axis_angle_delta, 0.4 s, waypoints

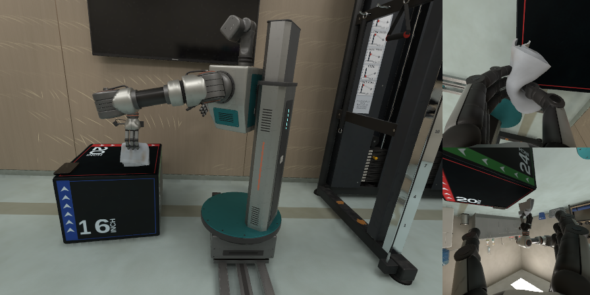R 504 -248 714, 19 80 -57, -97 23 0, 126, tips 0 -76 145, 23 74 147, 0 74 147, -23 74 147. L 546 237 567, -7 9 -99, 63 -77 -11, 16, tips 0 15 144, 23 -15 146, 0 -19 147, -23 -15 146. Base. Camera -419 1026 944, 46 -84 -29, -87 -50 6

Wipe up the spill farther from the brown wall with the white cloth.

right position: 0.0 0.0 0.0; rotation: -0.99 0.14 0.08 0.1; thumb: 0.0 0.0 0.0; index: 0.0 0.0 0.0; middle: 0.0 0.0 0.0; ring: 0.0 0.0 0.0
left position: -5.5 7.8 2.0; rotation: -0.20 -0.01 -0.98 10.0; gripper: 0.1; thumb: 0.0 -0.6 -0.2; index: 0.0 0.3 -0.1; middle: 0.0 0.6 -0.2; ring: 0.0 0.3 -0.1
base: 0.0 0.0 0.0
